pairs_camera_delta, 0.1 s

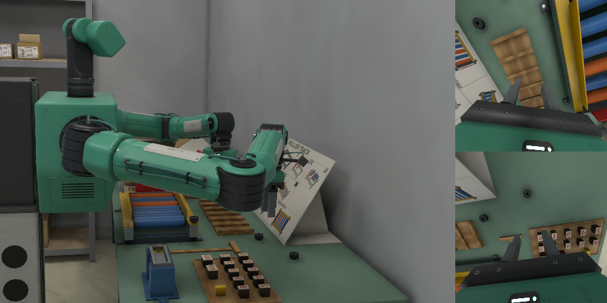R 114 164 1568, -3 98 19, 24 19 -95, 44. L -28 110 1884, -3 98 18, -96 -8 28, 44. Base. Camera 600, 3 -98 -19

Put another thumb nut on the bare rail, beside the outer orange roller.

R: position x=+48 y=+7 z=-30 rotation rx=-0.1 ry=-8.3 rz=-1.8 | L: position x=+36 y=+9 z=-40 rotation rx=+0.3 ry=-9.3 rz=-1.7 | base forward=+0 left=+0 turn_left=+0.0
